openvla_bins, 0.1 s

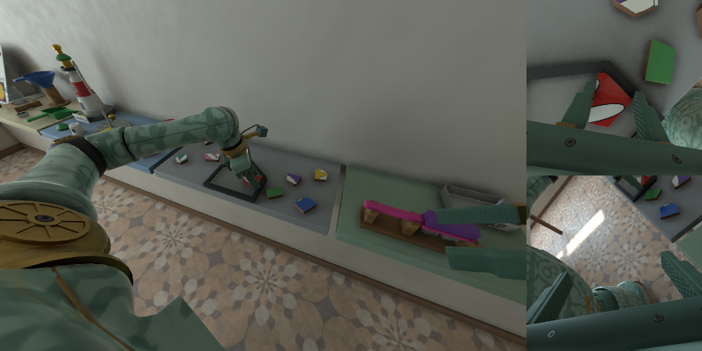R 231 70 229, -75 18 64, 62 -18 77, 110. L -26 11 588, 37 63 68, 18 67 -72, 46. Camera 436, 0 -73 -68

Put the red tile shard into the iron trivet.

128 128 128 128 128 128 255 128 128 128 128 128 128 142
